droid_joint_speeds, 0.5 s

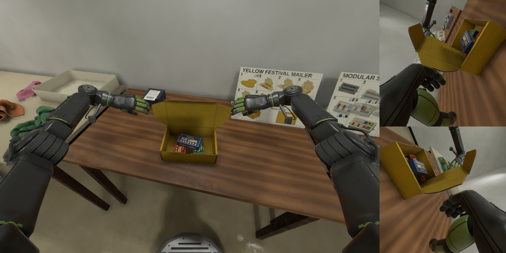R joints 72 35 -62 35 130 -78 -119, 642 -248 141, 42 38 -83, -20 93 32, 58, tips 14 10 124, 21 83 126, 4 83 126, -13 84 122, -27 86 109. L joints 72 33 -59 33 127 -80 -119, 646 243 143, 42 -38 -82, 21 92 -32, 57, tips 15 -11 125, 21 -83 125, 4 -84 125, -13 -84 122, -26 -83 111. Torso joints 397. Base. Head 0 45. Camera 106 0 588, 71 0 -71, 0 -100 0

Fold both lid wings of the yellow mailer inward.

[-0.11, 0.18, 0.03, 0.42, 0.00, 0.21, 0.17, 0.40, 0.000, 0.000, 0.000, 0.000, 0.000, 0.000, 0.000, 0.000, 0.000, 0.000, 0.000, 0.000, 0.000, 0.000, 0.000, -0.02, -0.01, 0.01, 0.06, 0.00, 0.02, 0.02, 0.40, 0.000, 0.000, 0.000, 0.000, 0.000, 0.000, 0.000, 0.000, 0.000, 0.000, 0.000, 0.000, 0.000, 0.000, 0.000, 0.000, 0.000, 0.000, 0.000, 0.00, 0.00]
